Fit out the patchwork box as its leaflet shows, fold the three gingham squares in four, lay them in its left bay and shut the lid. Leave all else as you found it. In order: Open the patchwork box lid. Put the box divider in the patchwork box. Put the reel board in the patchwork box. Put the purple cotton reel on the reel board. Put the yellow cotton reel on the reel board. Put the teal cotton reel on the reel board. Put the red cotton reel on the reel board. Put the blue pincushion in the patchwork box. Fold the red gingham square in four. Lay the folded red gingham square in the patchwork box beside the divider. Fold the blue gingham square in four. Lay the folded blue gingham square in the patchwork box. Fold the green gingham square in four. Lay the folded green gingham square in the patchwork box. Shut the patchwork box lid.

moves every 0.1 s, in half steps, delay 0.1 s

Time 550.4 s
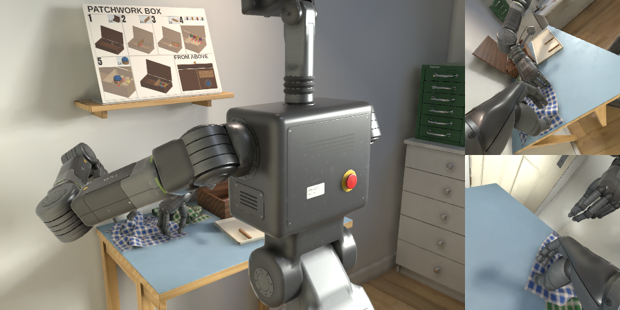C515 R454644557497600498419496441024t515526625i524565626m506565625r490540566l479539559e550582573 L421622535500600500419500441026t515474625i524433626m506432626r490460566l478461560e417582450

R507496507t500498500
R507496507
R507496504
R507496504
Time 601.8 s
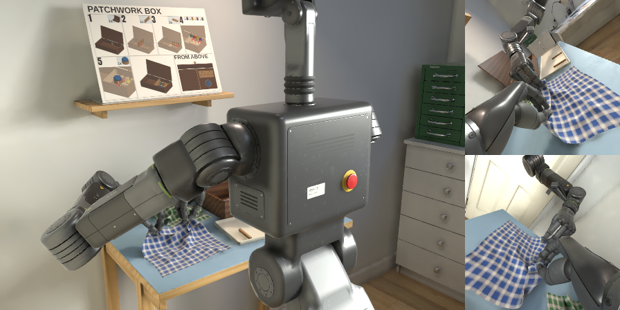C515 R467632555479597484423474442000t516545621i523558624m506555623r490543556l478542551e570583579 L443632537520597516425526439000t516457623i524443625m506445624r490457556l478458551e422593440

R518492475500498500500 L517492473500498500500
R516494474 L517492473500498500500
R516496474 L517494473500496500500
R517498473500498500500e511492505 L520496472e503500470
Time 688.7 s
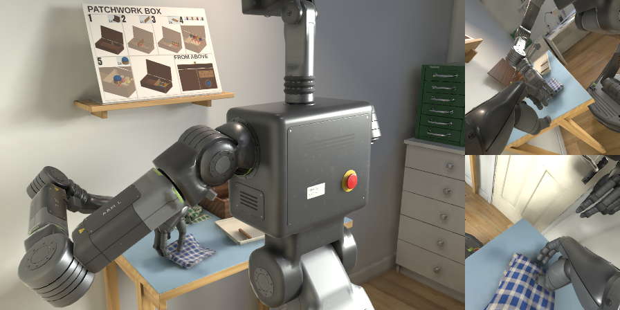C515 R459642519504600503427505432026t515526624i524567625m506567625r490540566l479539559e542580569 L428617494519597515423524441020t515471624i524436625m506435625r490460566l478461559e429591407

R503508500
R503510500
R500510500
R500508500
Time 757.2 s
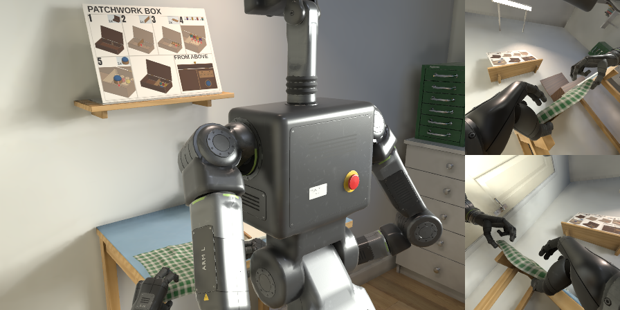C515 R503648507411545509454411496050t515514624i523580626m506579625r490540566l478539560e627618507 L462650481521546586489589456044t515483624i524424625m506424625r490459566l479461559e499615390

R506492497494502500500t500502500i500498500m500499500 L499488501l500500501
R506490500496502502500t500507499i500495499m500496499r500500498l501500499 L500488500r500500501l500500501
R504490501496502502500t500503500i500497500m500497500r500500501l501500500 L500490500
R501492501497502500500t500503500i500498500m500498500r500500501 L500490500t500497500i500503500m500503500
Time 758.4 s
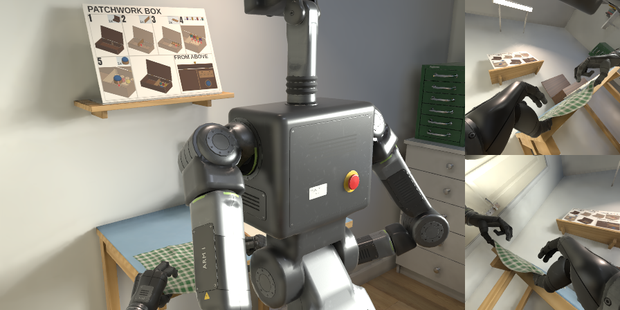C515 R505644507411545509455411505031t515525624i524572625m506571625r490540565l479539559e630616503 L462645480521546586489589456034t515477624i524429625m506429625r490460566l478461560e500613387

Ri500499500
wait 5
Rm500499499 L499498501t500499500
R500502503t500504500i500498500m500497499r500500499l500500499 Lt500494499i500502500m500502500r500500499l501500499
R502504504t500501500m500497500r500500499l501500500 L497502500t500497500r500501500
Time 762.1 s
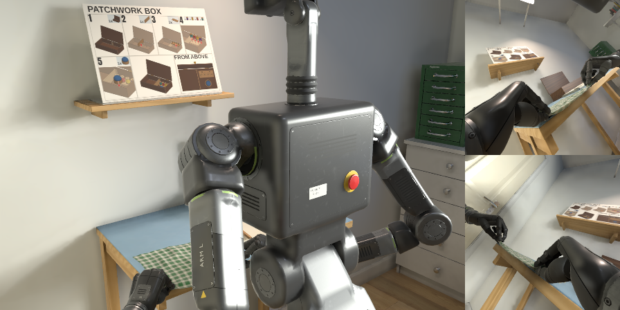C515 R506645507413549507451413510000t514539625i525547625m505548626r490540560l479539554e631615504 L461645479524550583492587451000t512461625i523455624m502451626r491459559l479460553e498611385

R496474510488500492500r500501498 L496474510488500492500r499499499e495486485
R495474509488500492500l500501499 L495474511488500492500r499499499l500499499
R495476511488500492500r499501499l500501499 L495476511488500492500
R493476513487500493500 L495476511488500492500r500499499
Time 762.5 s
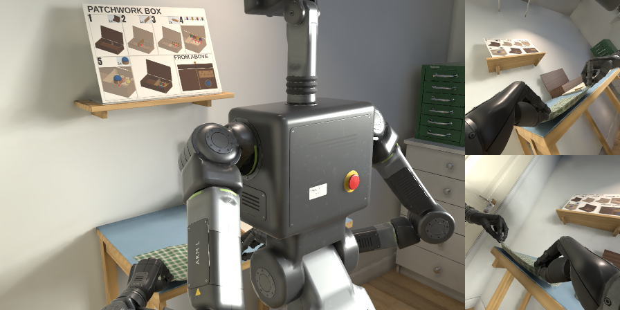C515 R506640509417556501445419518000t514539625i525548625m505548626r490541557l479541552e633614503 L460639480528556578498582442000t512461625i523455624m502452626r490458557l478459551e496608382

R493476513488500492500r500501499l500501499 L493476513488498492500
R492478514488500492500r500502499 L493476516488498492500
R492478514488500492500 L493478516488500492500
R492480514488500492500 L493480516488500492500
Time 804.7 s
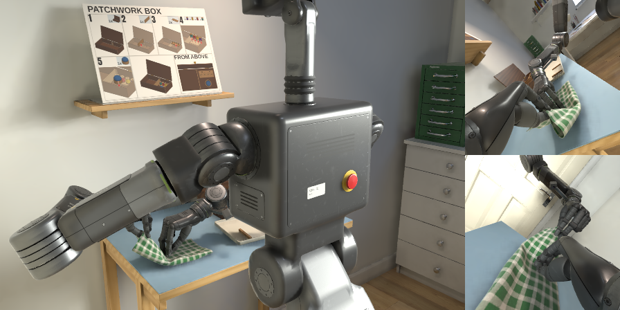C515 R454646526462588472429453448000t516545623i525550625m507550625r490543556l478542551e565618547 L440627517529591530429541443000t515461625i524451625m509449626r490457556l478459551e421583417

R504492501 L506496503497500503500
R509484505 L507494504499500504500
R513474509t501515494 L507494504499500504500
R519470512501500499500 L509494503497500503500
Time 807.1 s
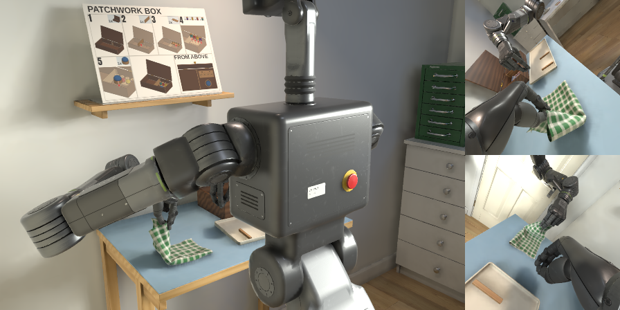C515 R494622563480597486421476443000t516542623i524552626m506552625r490541561l478540555e593599569 L454624526499600508422504438000t515460625i524451625m509449626r490457556l478459551e417582433

R541482533501500496500i500515501r500500502l500499504 L523504511491500513500
R539484531i499509499r500500502l500500502 L522504512492500512500
R535484527501500499500i499503499r500500502l501500501 L522506512492500512500
R529488522501500499500t499500500r500500502 L522508512491500513500
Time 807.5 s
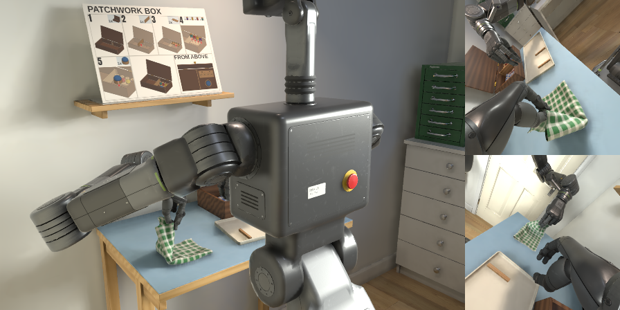C515 R503619570482598487421478443027t515526624i524568626m506567626r490541564l478539559e599596570 L459625528490599501422493438000t515460625i524451625m509449626r490457556l478459551e417583441

R523492516m500500499 L522510509491500513500
R516494512r500499501 L520510511492500514500
R509496505r500499501 L520512511493500513500
R504496501 L519512509492500512500
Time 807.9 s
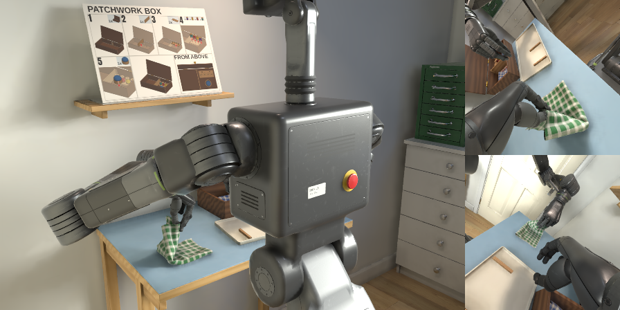C515 R507617573483598487421478443027t515526624i524568626m506567625r490541565l479539559e603594571 L463628530480598495423481439000t515460625i524451625m509449626r490457556l478459551e419585450

L519512509492500512500
L519512509493500510500
L517512508495500509500
L513512507495500509500
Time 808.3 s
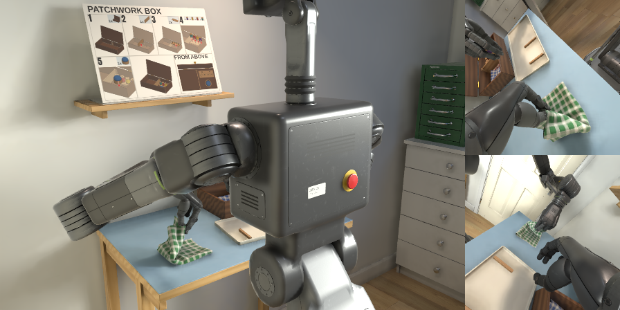C515 R508617574483598487421479443027t515526624i524568626m506568625r490540566l479539559e603593571 L466631532474596490425473440000t515460625i524451625m509449626r490457556l478459551e421586458

L511512505495500509500
L510510504496500507500
L510506504497500506500
L506504503497500503500
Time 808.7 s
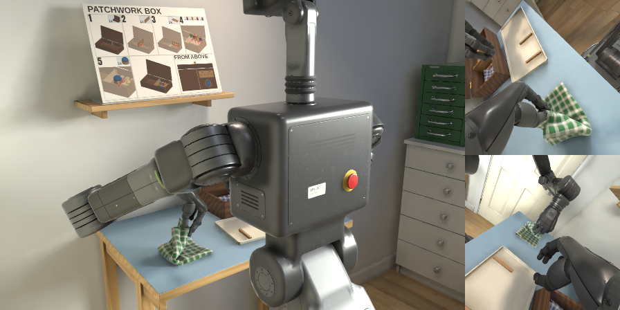C515 R508617574483598487421479443027t515526624i524568626m506568625r490540566l479539559e603593571 L468634534468594486427466441000t515460625i524451625m509449626r490457556l478459551e423587464

hold
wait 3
R500498497
R498498496 L500498494
hold
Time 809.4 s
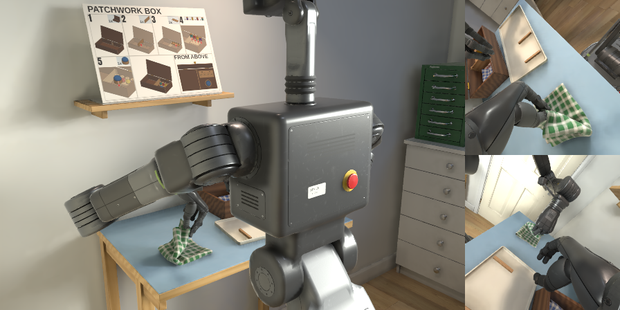C515 R507617574483598487421479443027t515526624i524568626m506568625r490540566l479539559e603593571 L469634534467593485427464442000t515460625i524451625m509449626r490457556l478459551e424588465

hold
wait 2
L503500500500500503500
L506502503499500504500
L510506504497500503500
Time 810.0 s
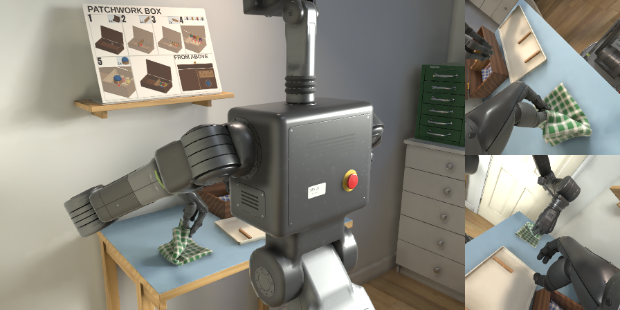C515 R507617573483598487421479443027t515526624i524568626m506568625r490540566l479539559e603593571 L469634534466593485427464442000t515460625i524451625m509449626r490457556l478459551e424588465

L511508505496500504500
R500498497 L511510505496500507500
L513510507496500507500
L513510504497500506500
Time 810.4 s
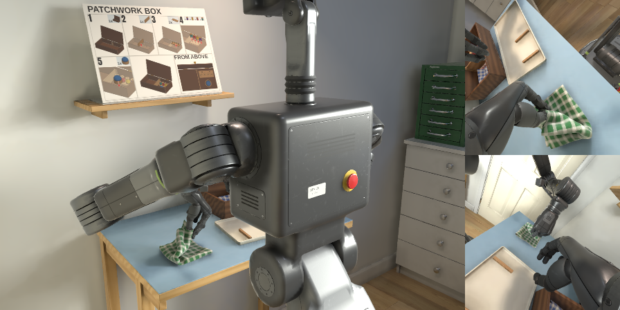C515 R507617573483598487421479443027t515526624i524568626m506568625r490540566l479539559e603593571 L471636535463591482429460443000t515460625i524451625m509449626r490457556l478459551e426588469

L510510504497500506500
L510512504497500506500
L510514504496500504500
L507512501497500503500
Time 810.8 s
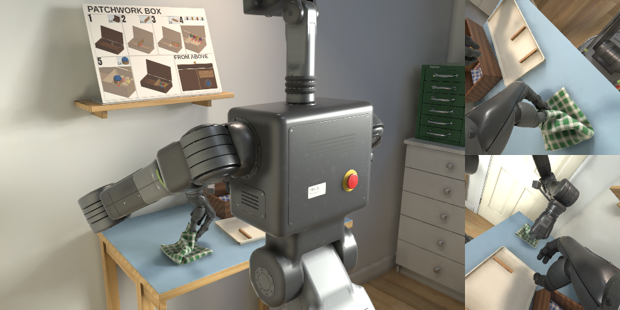C515 R507617573483598487421479443027t515526624i524568626m506568625r490540566l479539559e603593571 L473639537459589480430455444000t515460625i524451625m509449626r490457556l478459551e429589473

L503506500499500501500
L501502499
hold
hold
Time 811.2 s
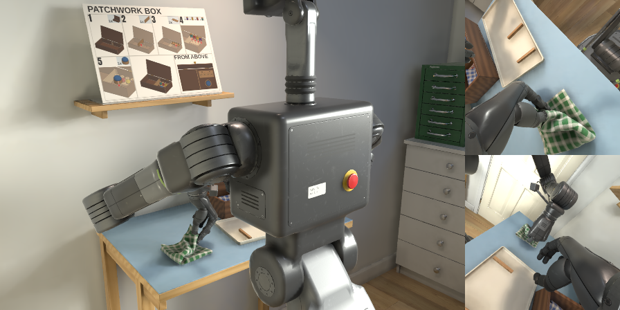C515 R507617573483598487421478443027t515526624i524568626m506568625r490540566l479539559e603593571 L474641537458588478431453445000t515460625i524451625m509449626r490457556l478459551e430590475

hold
L501496499503500497500t502481493i498508497m497509495r500500501l500500501
L501494499508500491500t501488496i499504499m498505497r500501502l500500503
L501498499511500485500t501501498i500492501m499496498r500501505l501502507
L501502499512500481500t501499499i500495501m499499499r500502505l500502504
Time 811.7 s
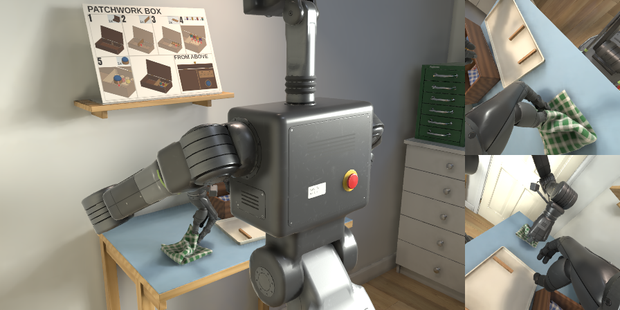C515 R507617573483598487421478443027t515526624i524568626m506568625r490540566l479539559e603593571 L474641538459589480430455444000t515460625i524451625m508448627r490457556l478459551e429591473

L500502497513500480500t500505500i500491500m499494499l500501502
L500500494515500481500t500512501i500489499m499489500r500500502l500500502
L501500493515500481500t500511500r500500502
L501500493514500483500t500507500i500495500m500494500r500500502
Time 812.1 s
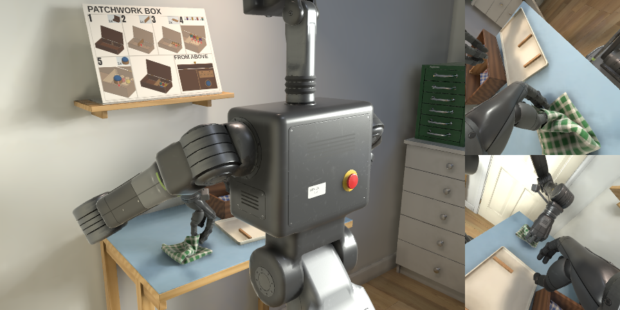C515 R507617573483598487421478443027t515526624i524568626m506568625r490540566l479539559e603593571 L475641538473596490425472440008t515464625i524441626m506442625r490459562l478460556e427593465

L501498493509500487500t500502500r500500502l501500502
L503498494505500491500r500500502
L504498493505500491500
L507496490507500490500r500501501
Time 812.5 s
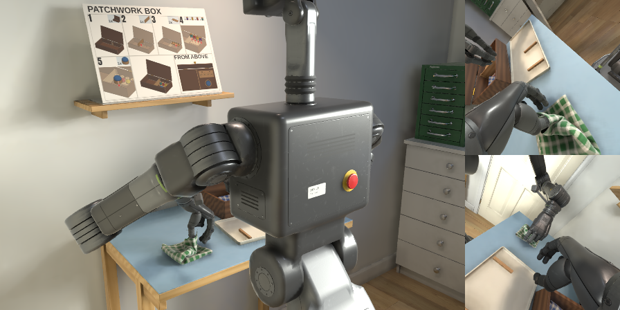C515 R507617573483598487421479443027t515526624i524568626m506568625r490540566l479539559e603593571 L476642537483598497423484438020t515471625i524436626m506436625r490459564l479461559e426594459

L508496488508500488500r500501501e492500476
L508498488508500488500
L508498488507500490500
L509496487507500493500
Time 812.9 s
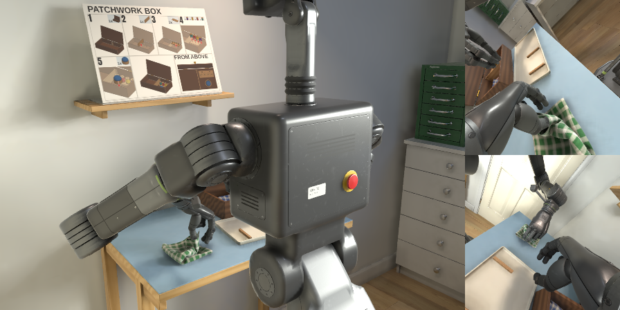C515 R507617573483598487421479443027t515526624i524568626m506568625r490540566l479539559e603594571 L477641536490600502422494438020t515471625i524436626m506436625r490460566l479461559e425595454

L511498488505500494500
L511498488503500494500
L510498490503500494500
L510498490504500496500
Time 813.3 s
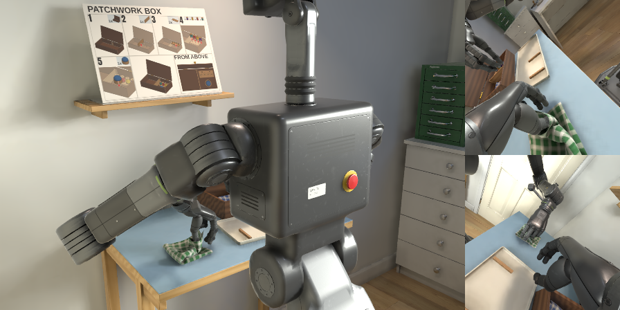C515 R507617573483598487421479443027t515526624i524568626m506568625r490540566l479539559e603594571 L480641534495600506422500438020t515471625i524436626m506436625r490460566l479461559e425596450

L508498491503500497500
L505498494
L503498497501500499500
hold
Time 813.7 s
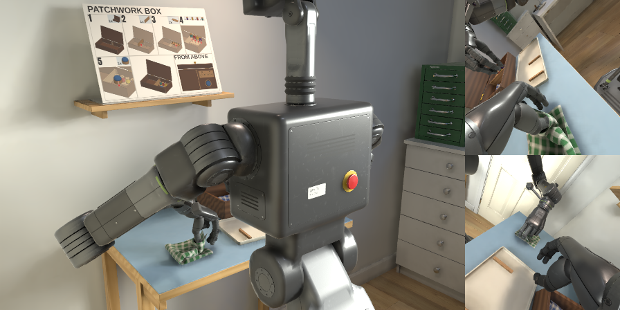C515 R507617573483598487421479443027t515526624i524568626m506568625r490540566l479539559e603594571 L481641532498600507422503438020t515471625i524436626m506436625r490460566l479461559e425596448

hold
hold
hold
Lt500499500i500502500
L497498497497500503500t500498499
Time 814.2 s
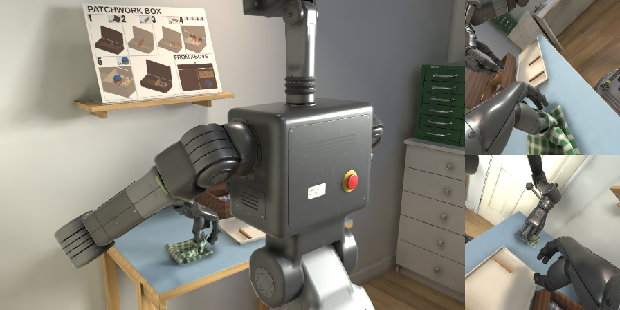C515 R507617573483598487421479443027t515526624i524568626m506568625r490540566l479539559e603594571 L482641532498600508422504438020t515471625i524436626m506436625r490460566l479461559e425597447

L496498496495500506500t500493499i499504499m500502500r500500499l500500499
L494500495t500498500i500504500r500500501l500501500
L496498493t500497500i500506500m500505500
L494498492t500497500m500505500r500500501
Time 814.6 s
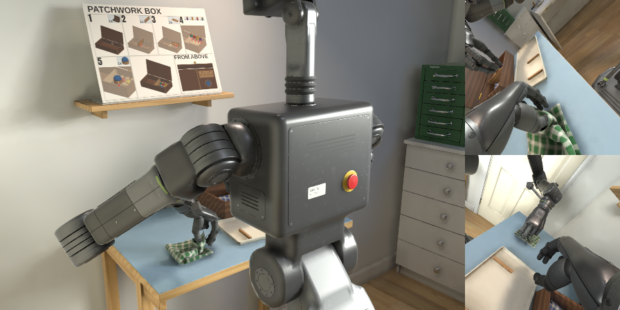C515 R507617573483598487421479443027t515526624i524568626m506568625r490540566l479539559e603594571 L481641532496600505422500438013t515466624i523440625m506437625r490460565l479461559e425596448

L493498493i500506499m500505500
Lt500497500i500506499m500505500
Lt500497500i500505500m500505500
R501498499 Lt500497500i500504500m500505500
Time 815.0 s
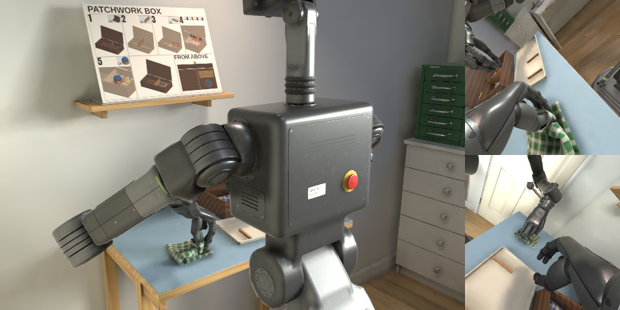C515 R507617573483598487421479443027t515526624i524568626m506568625r490540566l479539559e603594571 L479641530496600505422500438003t515463624i524448625m506444625r490460566l479461560e424596447

Lt500497500i500504499m500505500
Lt500496500i500505499m500505500
L499496499500500503500t500495500m500506500
L496492499499500504500t500494500
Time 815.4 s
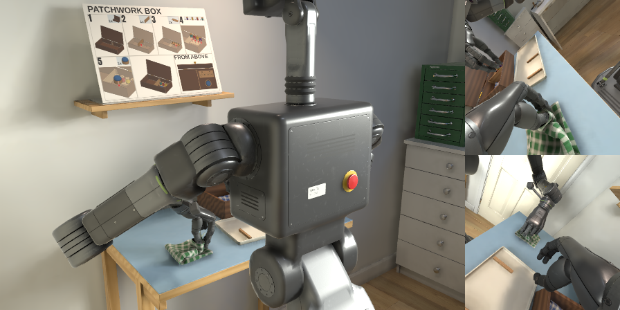C515 R507617573483598487421479443027t515526624i524568626m506568625r490540566l479539559e603594571 L479641530496600505422500438000t515463625i525450626m507449626r490460566l479461560e424596447

L494490500497500506500i498502499m500503499
L493488504495500506500t501487496i497506498m499507497r500500498l500499499
L492488506493500507500t502481493i497508497m498510495r500500497l501500497
L489486506495500509500t503477491i497510496m498512494r500500497
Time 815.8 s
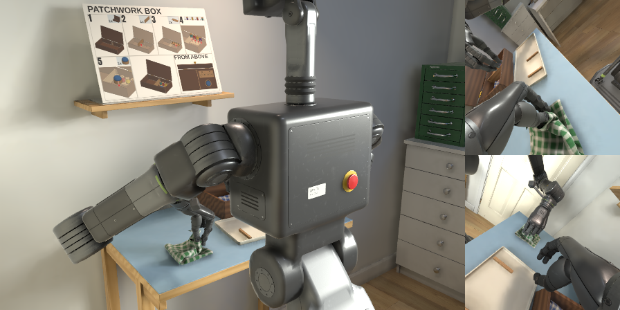C515 R507617573483598487421479443027t515526624i524568626m506568625r490540566l479539559e603594571 L478639531491600503422495438000t514462626i524452625m507450627r490460565l478461559e424595449

L489488506495500509500r500500497l501499497
L488490510493500510500r500500497l501499497
L489492512492500512500r500500497
L488494513492500512500r500500497l500500498
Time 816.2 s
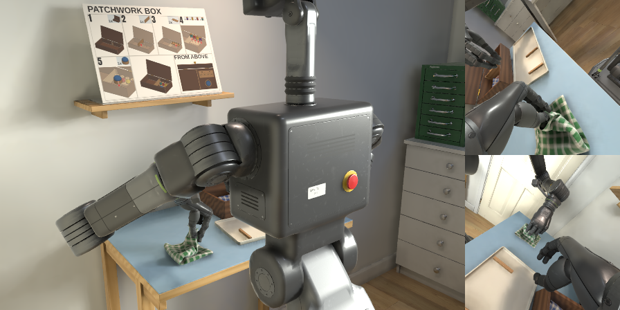C515 R507617573483598487421479443027t515526624i524568626m506568625r490540566l479539559e603594571 L475637533484599498423486438000t514462625i525453625m505451627r490460562l479460555e423593454

L488494513493500510500r500500497l500500498
L488494513493500510500l500500498
L488494513492500512500r500499498l500499498
L491498513492500512500
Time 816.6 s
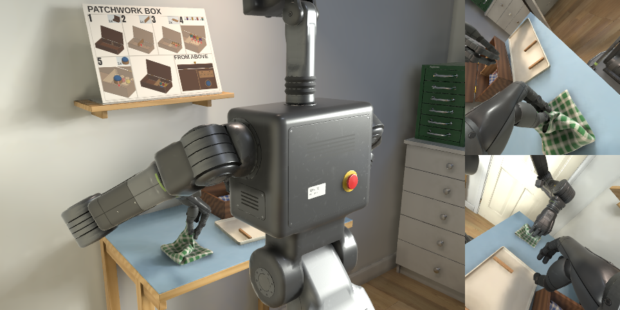C515 R507617573483598487421479443027t515526624i524568626m506568625r490540566l479539559e603594571 L472636536477597492424477439000t514462625i525453625m505451627r491460558l479460553e424591460

L493500513492500512500r499499498
L493504513492500514500r499499499l500499499
L495506511491500516500
L499510507491500513500r500498499
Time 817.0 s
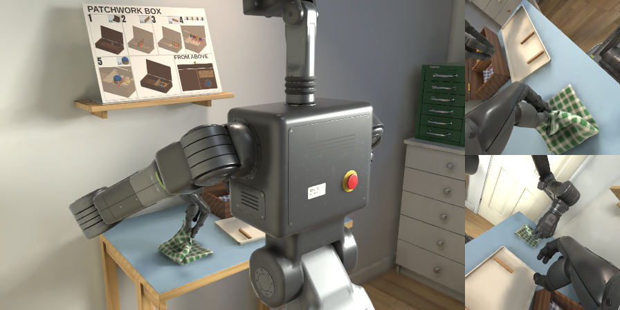C515 R507617573483598487421479443027t515526624i524568626m506568625r490540566l479539559e603594571 L470637538469594487426467441000t514462625i525453625m505451627r490459557l479459551e426590467

L502510504492500512500
L507512501493500510500
L513514498493500510500
L514512497495500509500
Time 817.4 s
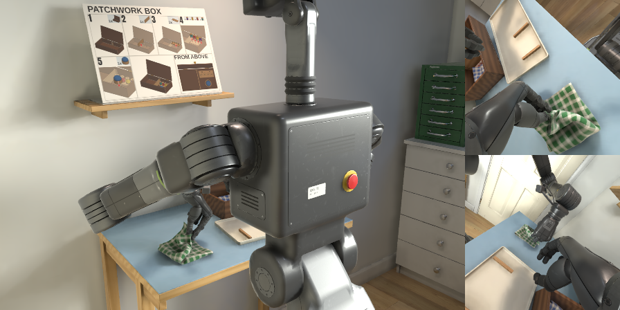C515 R507617573483598487421479443027t515526624i524568626m506568625r490540566l479539559e603594571 L470639540461590480430457443000t514462625i525453625m505451627r490457556l478458551e428589473

L514508494496500507500
L511506494497500506500
L510504493499500504500e503496508
L507502493
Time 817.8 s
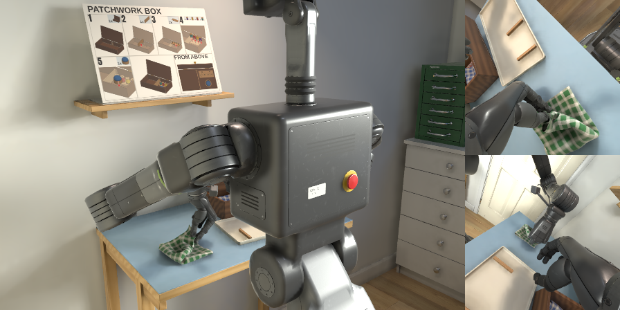C515 R507617573483598487421478443027t515526624i524568626m506568625r490540566l479539559e603594571 L473642539456587477432451445000t514462625i525453625m505451627r490457556l478458551e431590476

L505498494499500501500
hold
L500498497
hold
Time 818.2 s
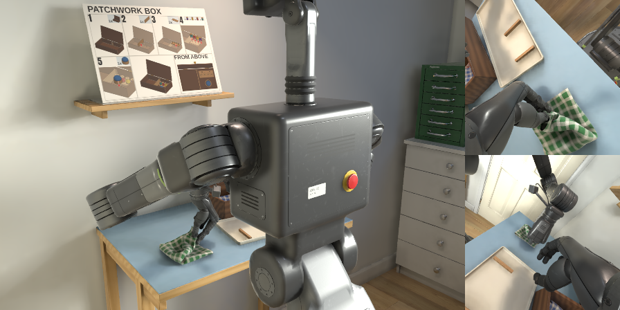C515 R507617573483598487421478443027t515526624i524568626m506568625r490540566l479539559e603594571 L474642538455586476433450446000t514462625i525453625m505451627r490457556l478458551e431590477

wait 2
L501494499505500494500t503479492i496507497m500510494
L504492501509500487500t502484495i497504499m500506496r500502502l501501503
L506492503514500483500t501497498i499494501m500496498r500502506
L504496504515500481500t501508499i500486501m500486499l501502507
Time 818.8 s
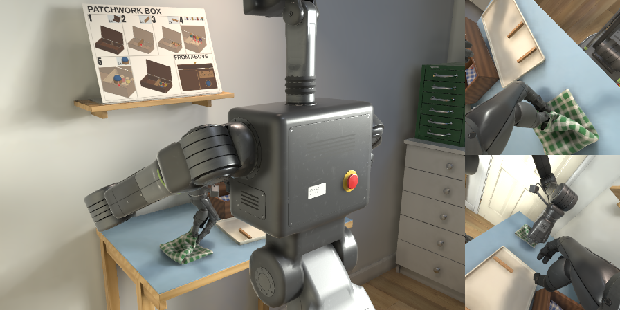C515 R507617573483598487421478443027t515526624i524568626m506568625r490540566l479539559e603594571 L474641539459589479431455444000t514462625i525452625m508451627r490458556l479459551e430590475

L503500503513500480500t501510499i500484501m499486499r500501504l500501504
L503500503512500481500t500510500i499486500m499488500
L503500503508500488500t500504500i499495499m499496500r500500502l500500502
L503500503505500494500i499500499m500501500r500500502
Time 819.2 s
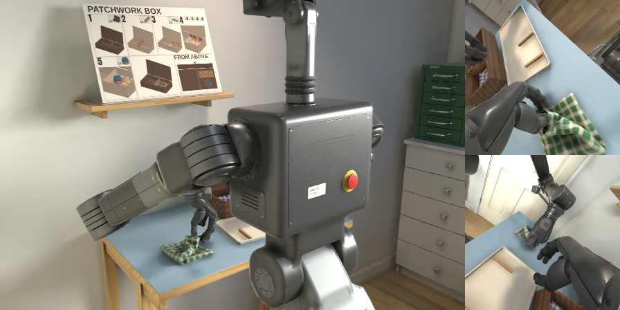C515 R507617573483598487421478443027t515526624i524568626m506568625r490540566l479539559e603594571 L476642540471595488426470440018t515469624i524436626m506436625r490460562l479460557e428592469

L504500504504500496500i500502500r500500502
L506502505505500494500r500500502l500500501
L510502507504500493500
L513500509504500493500
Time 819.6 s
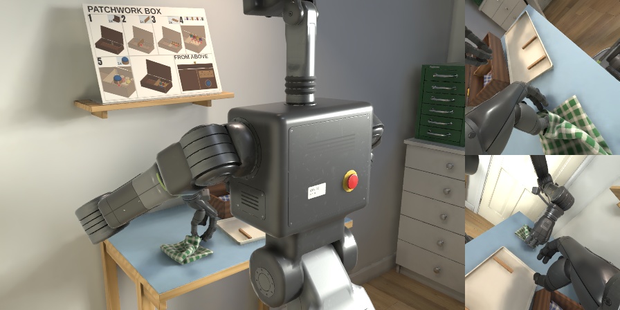C515 R507617573483598487421478443027t515526624i524568626m506568625r490540566l479539559e603594571 L476642542475596491425475439019t515470624i524436625m506437625r490460564l479461559e428594467

L517498514505500494500
L516498515505500494500
L516496512504500496500
L513494507503500497500
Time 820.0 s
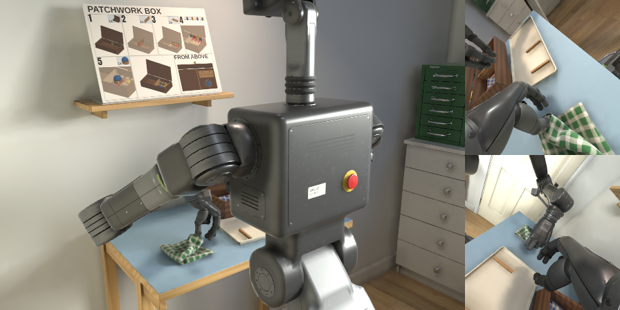C515 R507617573483598487421479443027t515526624i524568626m506568625r490540566l479539559e603594571 L480643545480598495423481438018t515470624i524437626m506437625r490460566l478461559e430595468

L510486504503500497500
L507478504503500494500t500503500i500497500m500496500
L504472501t500506500i500494500m500494500
L501472499503500497500t500505500
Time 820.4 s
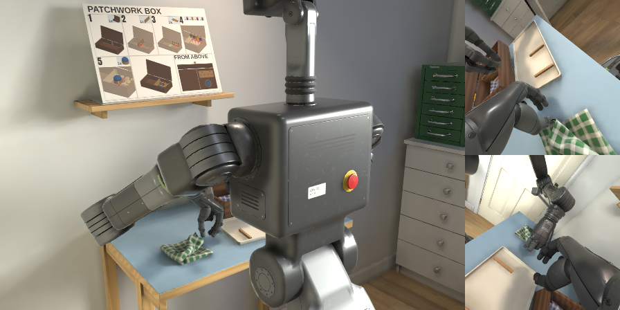C515 R507617573483598487421478443027t515526624i524568626m506568625r490540566l479539559e603594571 L482640547483598497423485438019t515471624i524436626m506436625r490460566l478461559e431595470

L500474497503500497500m500497500
L498476496503500497500
L497476494503500497500
L496478493503500497500
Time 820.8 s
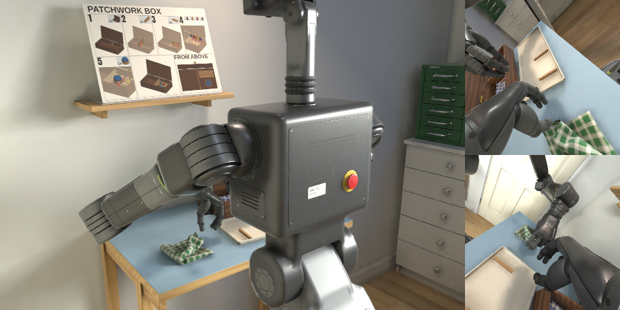C515 R507617573483598487421478443027t515526624i524568626m506568625r490540566l479539559e603594571 L483635547485599498423487438030t515475624i524431626m506431625r490460566l478461559e430594469

L496478493503500497500
L494478492503500497500
L491478489501500496500
L490478488
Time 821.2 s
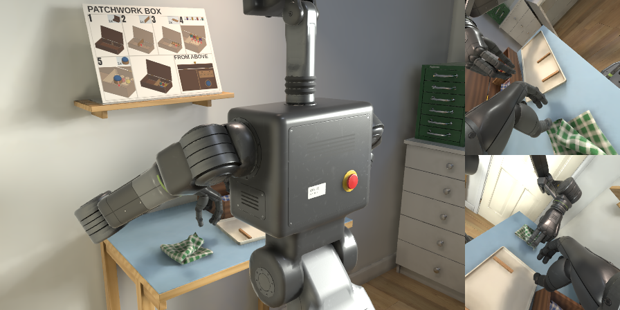C515 R507617573483598487421478443027t515526624i524568626m506568625r490540566l479539559e603594571 L482631546487599500422490438030t515475624i524431626m506431625r490460566l478461559e428593468

L491482489501500499500e488486489
L493486490501500499500
L494490492501500499500
L497492494501500499500
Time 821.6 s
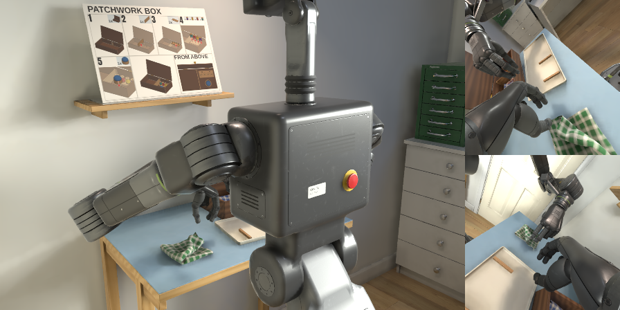C515 R507617573483598487421478443027t515526624i524568626m506568625r490540566l479539559e603593571 L480627544489599501422492438030t515475624i524431626m506431625r490460566l478461559e426590465

hold
hold
hold
L497498497501500499500t500505500i500495500m500495500
L493498496503500497500t500510500i500490500m500490500
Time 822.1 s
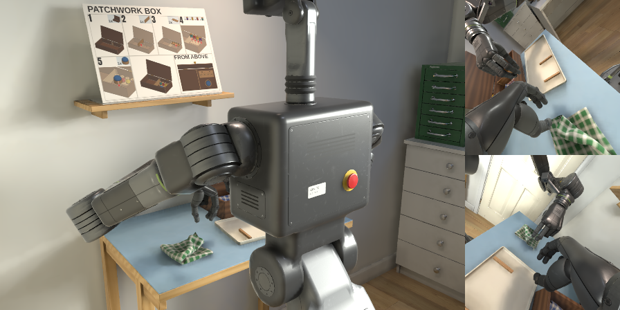C515 R507617573483598487421479443027t515526624i524568626m506568625r490540566l479539559e603593571 L479626544490599502422493438030t515475624i524431626m506431625r490460566l478461559e425590464

L487500493505500494500
L483502492507500490500t500506500
L480504492508500488500m500498500
R500498497 L479504494509500487500
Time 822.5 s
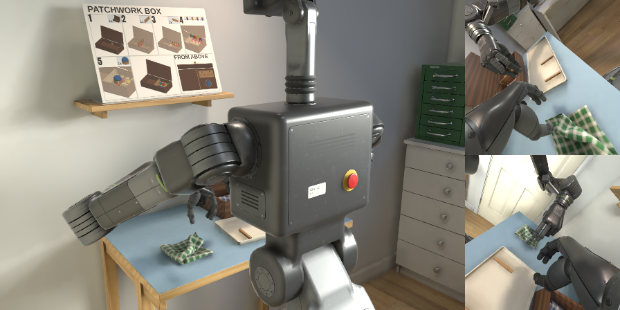C515 R507617573483598487421478443027t515526624i524568626m506568625r490540566l479539559e603593571 L477627543494600505422498438048t515485624i524421626m506421625r490460566l478461559e424591460

L480508492509500484500
L480508492511500485500
L480510492509500487500
L481512494509500487500
